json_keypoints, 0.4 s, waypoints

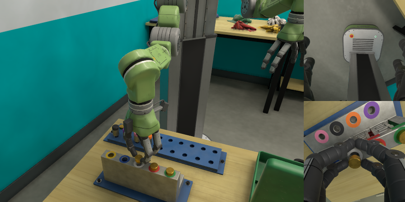R 459 -477 142, 0 2 -100, 94 34 0, 0, tips 18 -5 146, 18 8 146, -18 17 146, -18 -17 146. L 374 102 283, 0 0 -100, 0 -100 0, 126, tips 18 74 147, 18 -74 147, -18 -74 147, -18 74 147. Base. Camera 904 -635 595, -79 33 -51, 39 92 -1
{"right": {"points": [459.2, -478.7, 262.1, 449.3, -480.0, 142.1, 468.1, -473.2, 142.1], "thumb": [18.4, -5.1, 146.1], "index": [18.4, 7.9, 146.1], "middle": [-18.4, 17.5, 146.2], "ring": [-18.4, -17.4, 146.5]}, "left": {"points": [374.6, 102.3, 403.2, 374.4, 29.4, 283.1, 374.4, 175.5, 283.3], "thumb": [18.4, 74.0, 146.6], "index": [18.4, -74.1, 146.5], "middle": [-18.4, -74.1, 146.5], "ring": [-18.4, 74.1, 146.5]}, "base": [0.0, 0.0, 0.000]}

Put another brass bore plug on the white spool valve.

{"right": {"points": [458.7, -477.8, 251.8, 448.9, -479.2, 131.8, 467.7, -472.4, 131.8], "thumb": [18.4, -2.6, 144.5], "index": [18.4, 4.7, 145.0], "middle": [-18.4, 13.4, 145.4], "ring": [-18.4, -13.0, 145.3]}, "left": {"points": [375.0, 102.3, 403.1, 374.7, 29.3, 283.1, 374.7, 175.4, 283.1]}, "base": [0.1, 0.0, 0.000]}
